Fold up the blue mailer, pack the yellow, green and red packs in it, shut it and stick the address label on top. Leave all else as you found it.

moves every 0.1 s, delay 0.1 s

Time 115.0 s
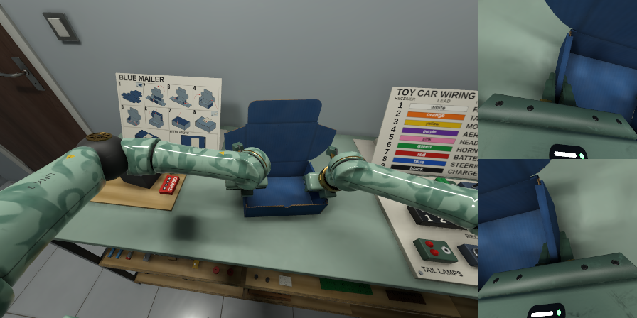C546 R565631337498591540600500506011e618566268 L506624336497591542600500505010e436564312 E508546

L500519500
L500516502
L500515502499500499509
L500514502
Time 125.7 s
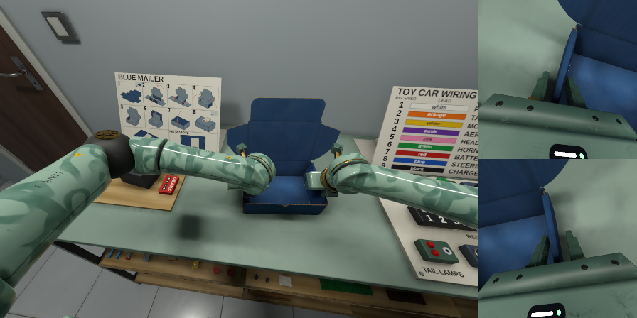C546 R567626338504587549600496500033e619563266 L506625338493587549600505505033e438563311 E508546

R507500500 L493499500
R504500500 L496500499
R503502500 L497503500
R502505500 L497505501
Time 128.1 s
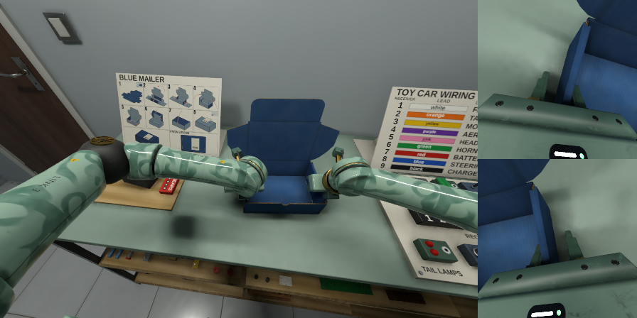C546 R568630338503588548600497500031e620565266 L504628339495588547600503505033e436566311 E508546

hold
hold
hold
hold
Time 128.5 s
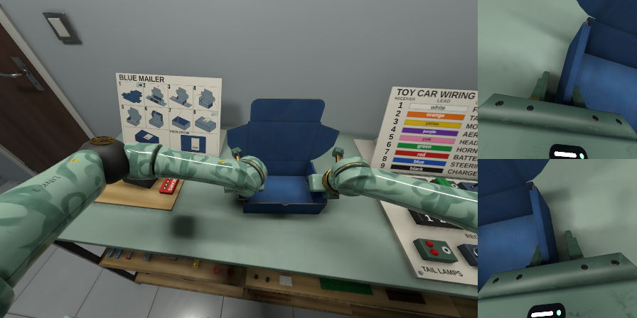C546 R568630338503588548600497500031e620565266 L504629339495588547600503505033e436566311 E508546

hold
hold
hold
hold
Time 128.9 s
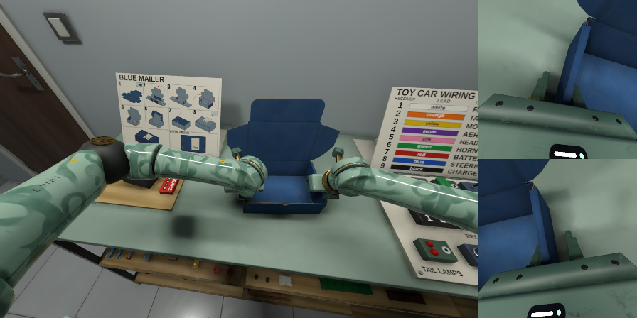C546 R568630338503588548600497500031e620565266 L504629339495588547600503505033e436566311 E508546

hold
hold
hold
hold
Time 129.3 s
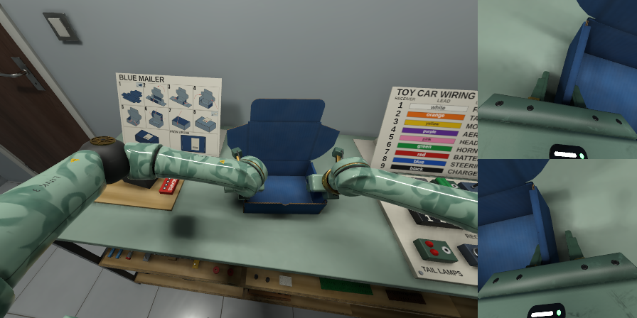C546 R568630338503588548600497500031e620565266 L504629339495588547600503505033e436566311 E508546

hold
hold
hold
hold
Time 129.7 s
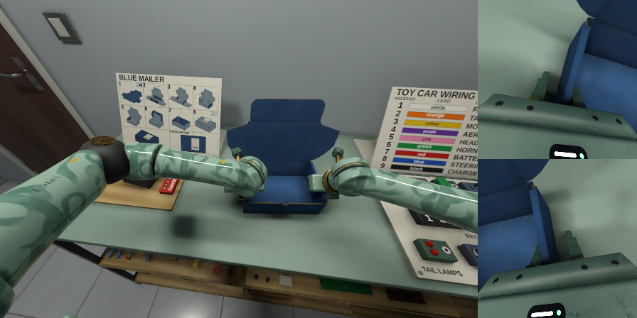C546 R568630338503588548600497500031e620565266 L504629339495588547600503505033e436566311 E508546

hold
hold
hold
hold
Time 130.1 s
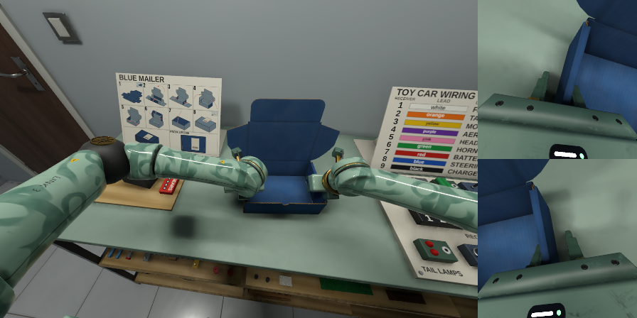C546 R568630338503588548600497500031e620565266 L504629339495588547600503505033e436566311 E508546

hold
R503512501 L498513502
R503514501 L498514502
L498514502
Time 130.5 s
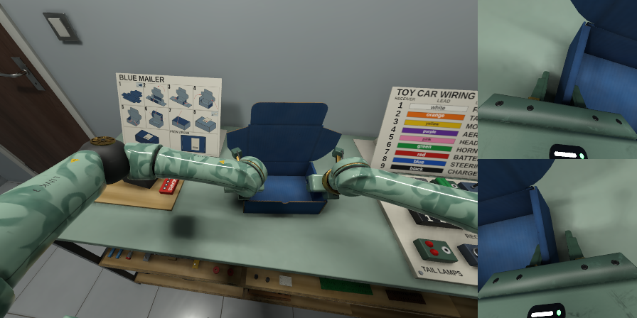C546 R568630338503588548600497500031e620565266 L504629339495588547600503505033e436566311 E508546

hold
hold
hold
hold
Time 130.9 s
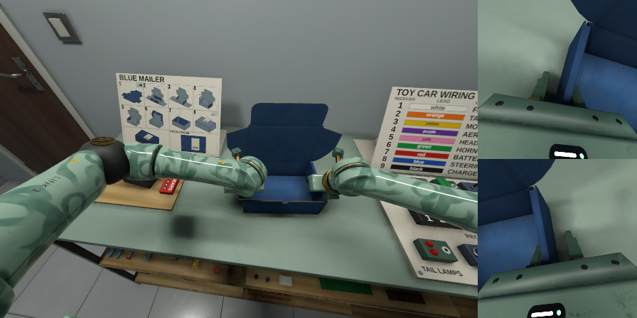C546 R568630338503588548600497500031e620565266 L504629339495588547600503505033e436566311 E508546

R502513501
R501509501 L499509503
R500504501 L501505503
R497500501 L503500503
R495497501 L506497503
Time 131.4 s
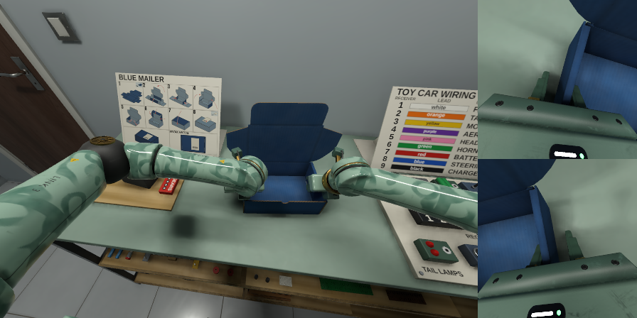C546 R568629338503588547600496500031e620564266 L504628338495588547600504504033e436565311 E508546

R494494501 L507495502
R495493500 L504493501
R497494500 L502494500
R499498500
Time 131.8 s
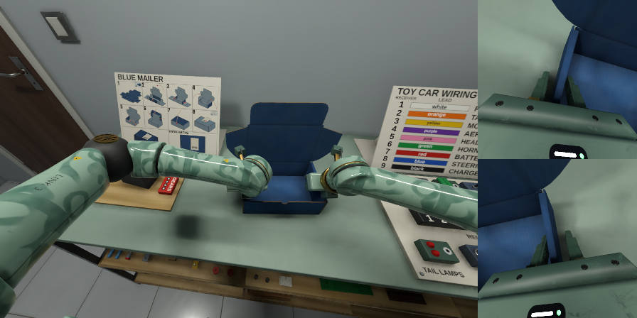C546 R566627337504587549600496500031e619564266 L506626338494587549600504505033e438564311 E508546

hold
hold
hold
hold
L499500499
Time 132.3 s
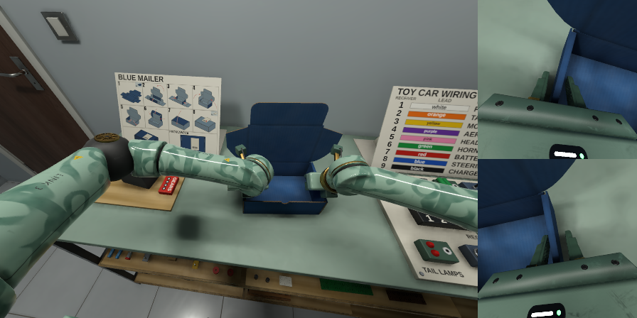C546 R566627338504587550600496500031e619564266 L506625339494587549600505505033e438564311 E508546

R499501498 L499500498
hold
R500500499
hold
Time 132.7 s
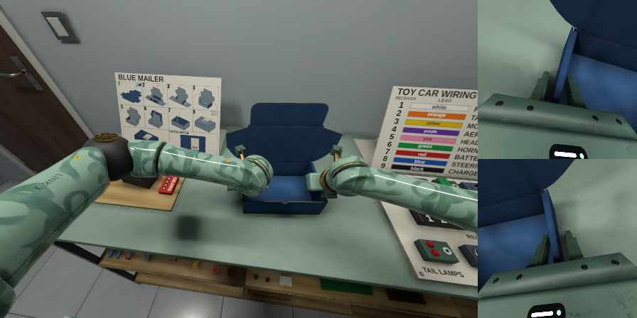C546 R566627337504587550600496500031e619564266 L506625338494587549600505505033e438564311 E508546

hold
R500483494 L500489497
R500465488e509480497 L500476494
R500460482497503498500 L500462490
R500464481494506495500 L498455489499500500511
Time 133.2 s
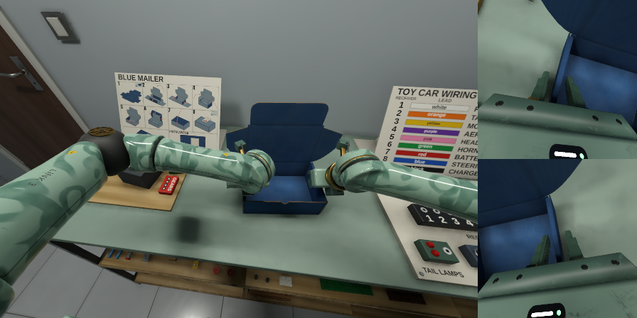C546 R566617334504587550600495499031e621560265 L506618336494587549600504505033e437561312 E508546

R503477487494507492500 L485460492
R506490494494506491500 L470471496498501500527
R507499497496503494500 L457484500496502500500
R506504499 L449493503496503500517
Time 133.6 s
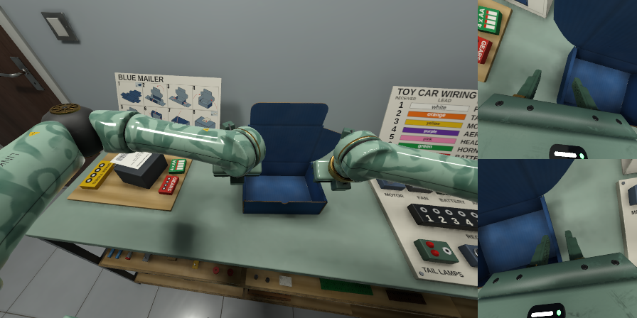C546 R567608329518589542598485491031e620552269 L497603334495588548600504503062e430550313 E508546

R504506499 L447498503496503500500
R501506499 L446500503496502500500
R500506500 L445501503496501500500
R500506500 L446501504497501500500
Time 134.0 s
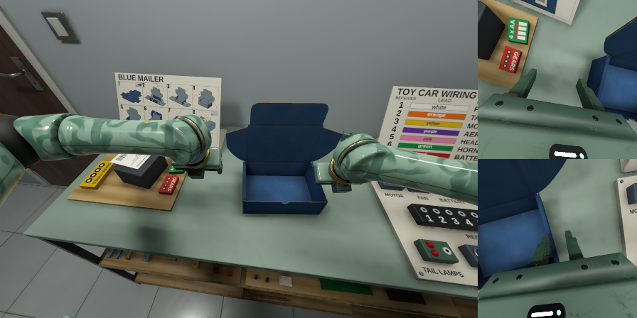C546 R569611329519589541598484491031e620554269 L471602336498591542600503499079e400549302 E508546

R500506499 L446502503497501500500
R500507499 L446502504498501500500
R500508499 L447502504498502500500
R501507499499500499500 L447502504498502500500
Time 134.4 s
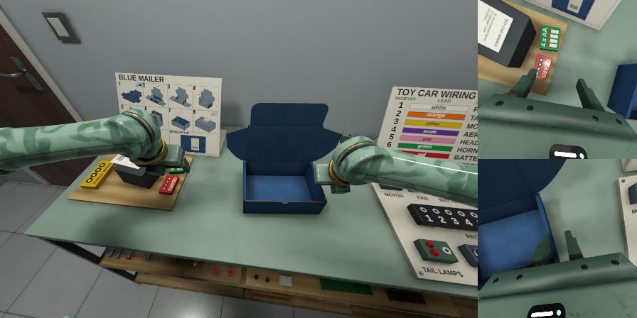C546 R569612330518589542598484491030e620554269 L450602337499592539600502496079e385550290 E508546

R500498498 L447502504498501500500
R500487497 L447502504497501500500
R503475497499497501500 L446501504
R507471496499492503500 L446501503498501500500
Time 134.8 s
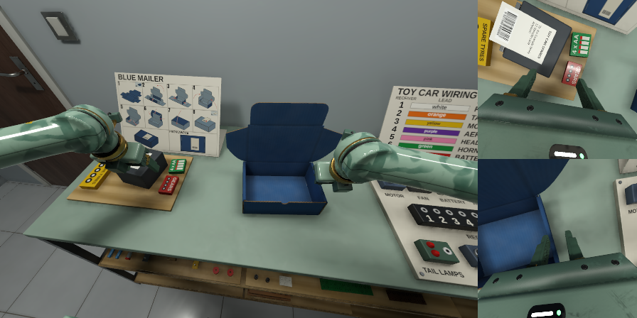C546 R569608329518589541598484492031e620552269 L426603339501593536600501494079e372547272 E508546

R511480497498488504500 L446501503498501500500
R513491499498485506500 L447502504498501500500
R514496499498483507500 L447502504498502500500
R516497498497483507500 L447501503498502500500
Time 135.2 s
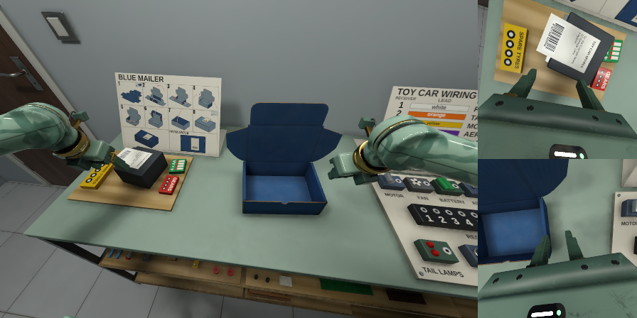C546 R574601328503591540599492511031e627549261 L402604341502595533600500492079e367544260 E508546

R516497498497483507500 L447501503498501501500
R516497498498483507500 L449502503498501501500
R516497498498483506500 L458502503498501500500
R516497498497483506500 L470501502
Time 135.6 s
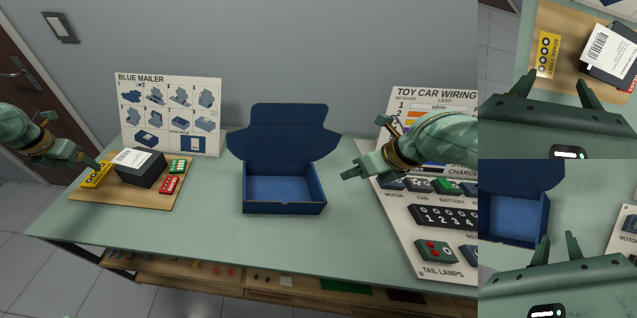C546 R581600327483592534593504537031e632549250 L379605342503596529599500490079e365543255 E508546

R515497498497483507500 L484500501
R515497498497483507500
R513497500497483507500
R511497503499484507500
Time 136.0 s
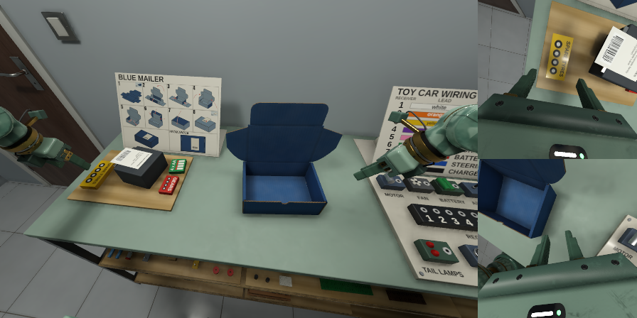C546 R587598326465591523579516559031e634550247 L373605343503596529599500489079e365543255 E508546

R508495511505488507500
R507493519511492508500
R504491525514495509500
R501490529515496510500
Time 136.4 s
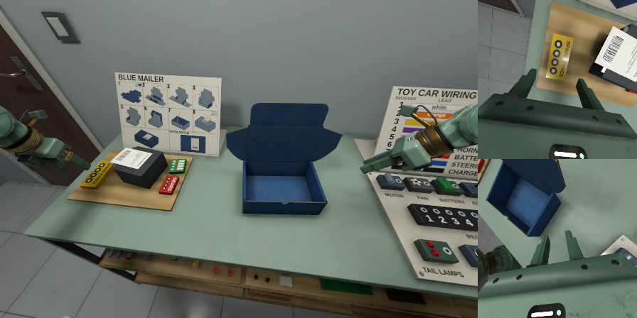C546 R590595334448582526565518574031e632553249 L373605343503596529599500490079e365543255 E508546

R499489531516496510500
R499489532516497510500e493509511
R499489531516497510500
R499490530515497509500
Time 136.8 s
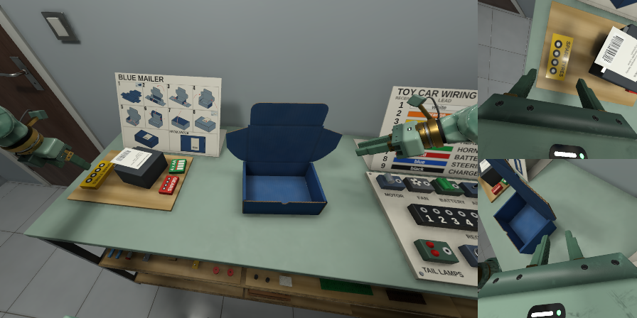C546 R590591346436567538559510580031e630556252 L373605343503596529599500490079e365543255 E508546

R499491527514497509500
R499492523512498508500
R500495513507499504500
hold
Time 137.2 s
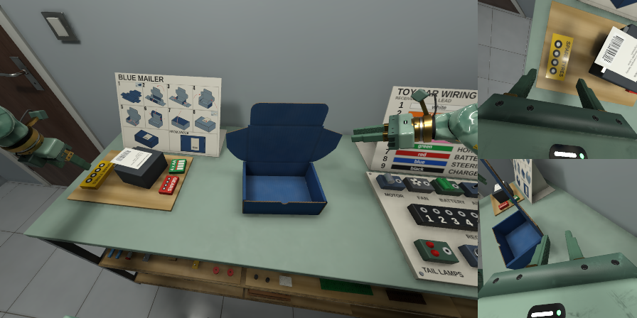C546 R590588357427550546554501584031e624562260 L373606343503596529599500490079e365543255 E508546

hold
hold
hold
hold
R500499500 L500499500
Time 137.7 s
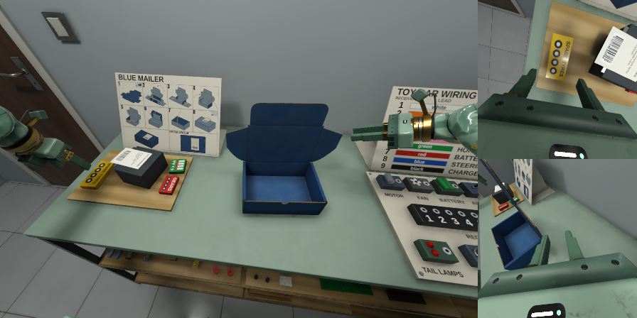C546 R590588358427550546554501584031e624562260 L373606343503596529599500490079e365543255 E508546

R500498500
L500499500
hold
hold
L501507506
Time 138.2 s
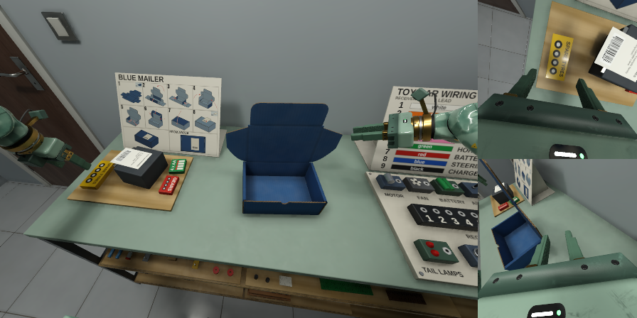C546 R590587358427550546554501584031e624562260 L373605343503596529599500490079e365543255 E508546

L502515512
L502524518499499500500
L503530521500498500500
L503531515
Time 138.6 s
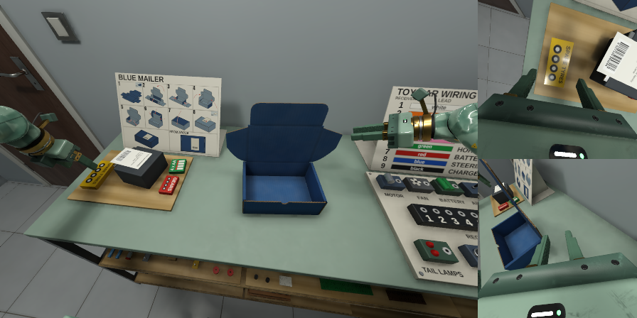C546 R590587358427550546554501584031e624562260 L374612348503596528600500490079e367546261 E508546

L501527507
L500523502e504504509
L500519500
L500510500
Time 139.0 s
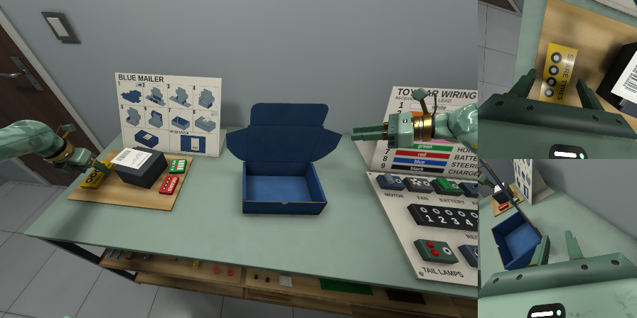C546 R590587358427550546554501584031e624562260 L375625353503596528600500491079e370550268 E508546

hold
hold
L500500499500500500495
hold
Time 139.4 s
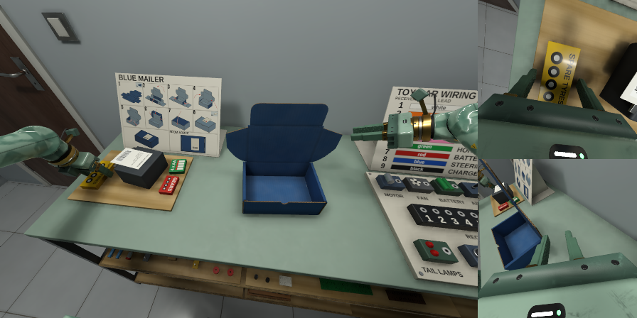C546 R590587358427550546554501584031e624562260 L375627353503596529600500491078e370550268 E508546

L500499500500500500495
hold
L500499500500500500495
hold
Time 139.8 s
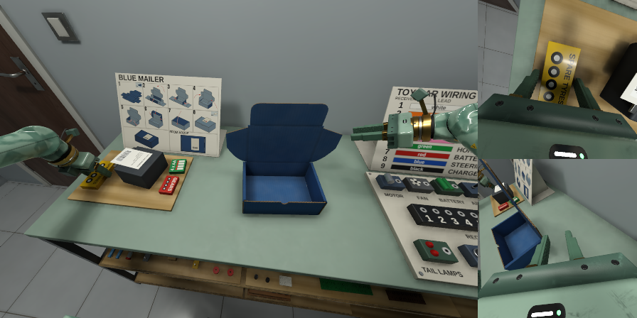C546 R590587358427550546554501584031e624562260 L375627353503596528600500491069e371550268 E508546

L500500499500500500495
hold
L500499500500500500495
L500499500
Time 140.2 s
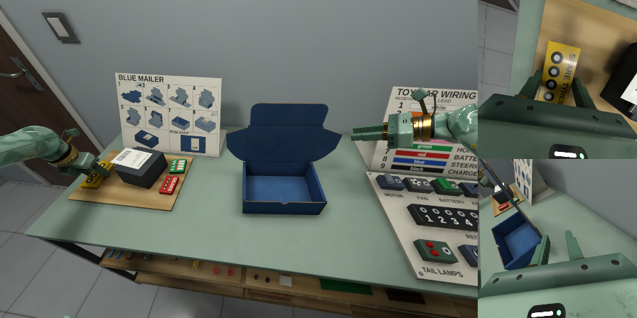C546 R590587358427550546554501584031e624562260 L375628353503596528600500491056e371550268 E508546

L500499500500500500495
hold
L500499499500500500495
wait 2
L500489500
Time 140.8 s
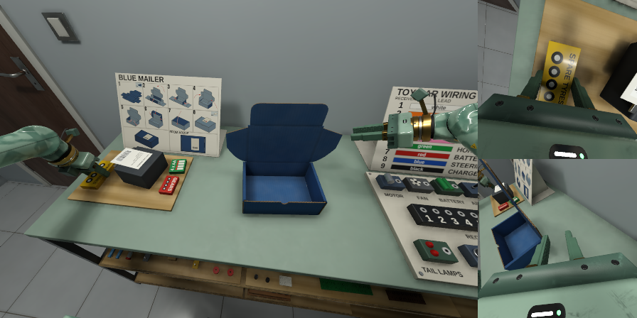C546 R590587358427550546554501584031e624562260 L375627353503596528600500491055e371550268 E508546

L499475500
L497461499
L498453499
L507453498
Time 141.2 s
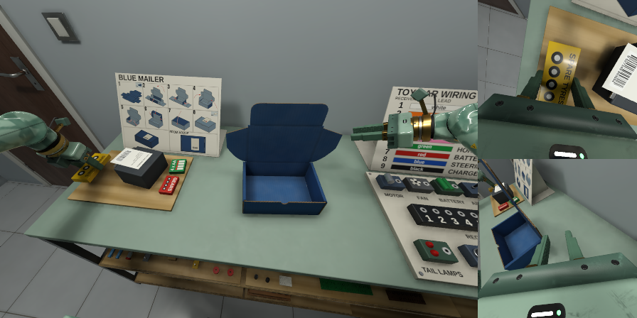C546 R590587358427550546554501584031e624562260 L374615353503596529600500491055e369548266 E508546

L520460496500499500500
L535476493
L547491491
L552499491
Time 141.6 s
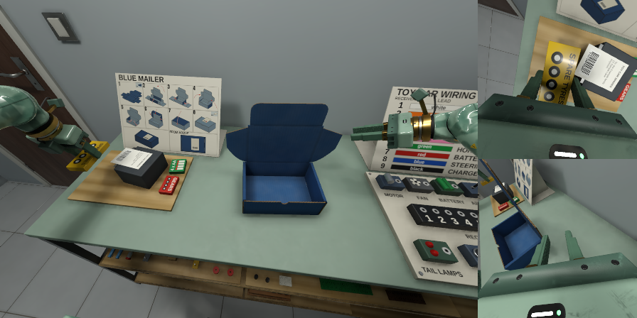C546 R590587358427550546554501584031e624562260 L385601350502596529600501492055e368544263 E508546

L553501491
L554500490500499499500
L554500490
L552500490e510501521
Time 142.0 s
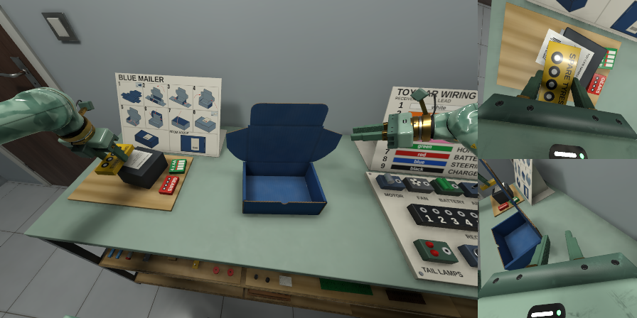C546 R590587358427550546554501584031e624562260 L409601346501596529600500493055e370545267 E508546

L552500490e511500522
L552499490
L552500490499499500500
L552500490
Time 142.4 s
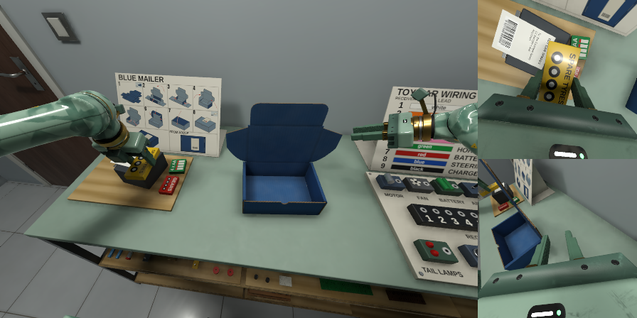C546 R590587358427550546554501584031e624562260 L432601342501596529600501494055e375546277 E508546

L553500491500499499500
L552500490
L552500490
L552499491
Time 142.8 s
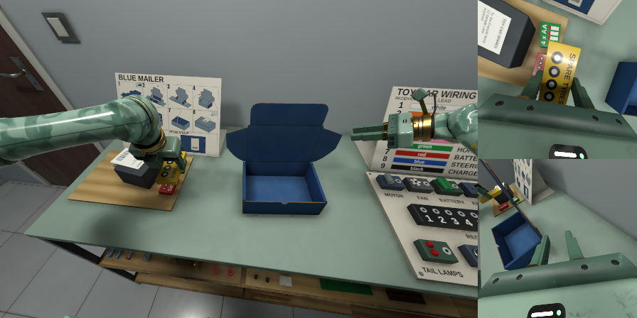C546 R590587358427550546554501584031e624562260 L455601338501596529600500495055e386548291 E508546

L552500492e540495531
L552501493500499500500e543495529
L552500494
L553500496
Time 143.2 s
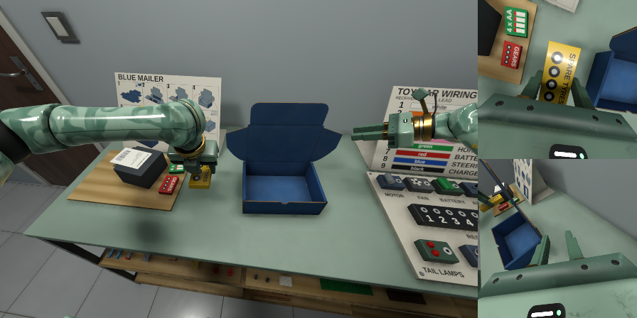C546 R590587358427550546554501584031e624562260 L478601334500596529600501496055e403546304 E508546

L553502498500500499500
L552502499
L552502500
L553502500
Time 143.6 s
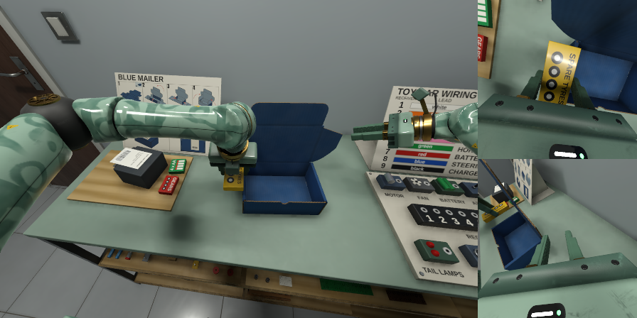C546 R590587358427550546554501584031e624562260 L502602334500596528600501497055e426545313 E508546

L553502500
L553502501501500499500
L553502501
L552502501
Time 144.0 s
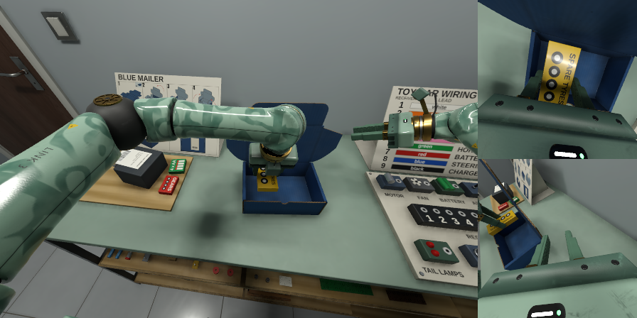C546 R590587358427550546554501584031e624562260 L528604334500596528600501497055e456546313 E508546

L550502501501500499500
L540501501
L528501500
L514500500500500499500
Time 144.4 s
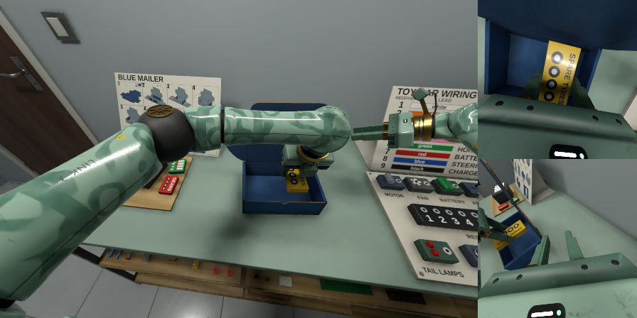C546 R590587358427550546554501584031e624562260 L545605334500596529600501498055e471547308 E508546

L504499501
hold
hold
L499512502
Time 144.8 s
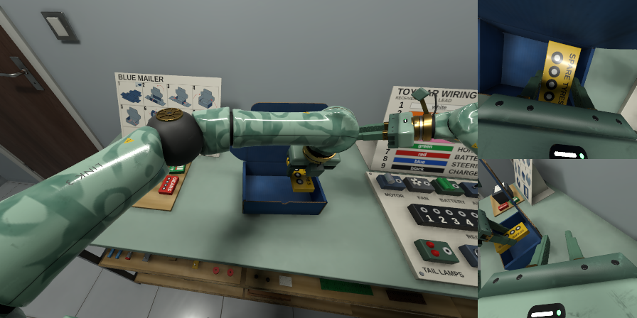C546 R590587358427550546554501584031e624562260 L547605334501596528600500498055e475548306 E508546

L500525504
L500536504
L500541503
L499538501
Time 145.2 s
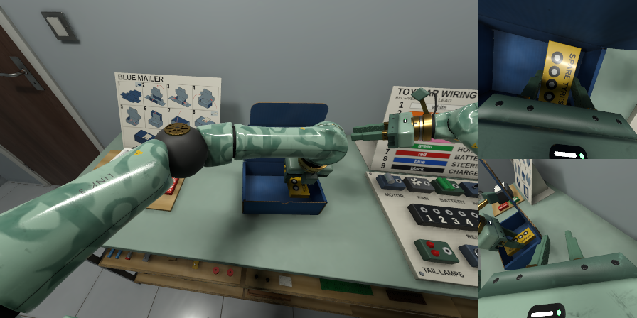C546 R590587358427550546554501584031e624562260 L547617335500596528600500498055e476554305 E508546

L499529500
L500517499
L500507499
L500503499
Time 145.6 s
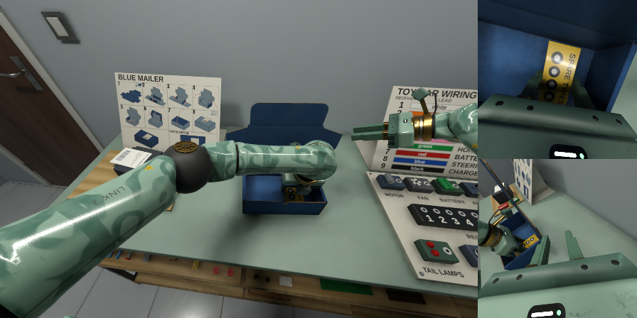C546 R590587358427550546554501584031e624562260 L547628336500596528600500498055e478562302 E508546

L499503500500500500510
L499502500500500500509
hold
hold
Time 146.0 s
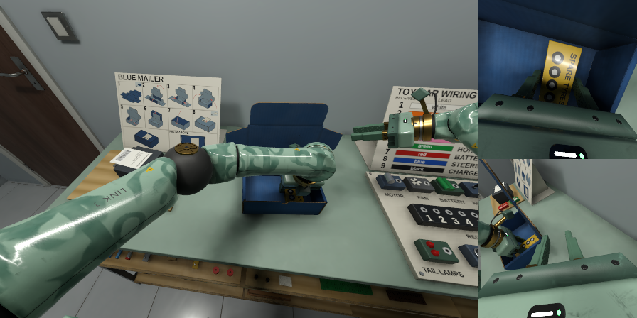C546 R590587358427550546554501584031e624562260 L547629336500596528600500498064e478562302 E508546

hold
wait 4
L500499498
hold
hold
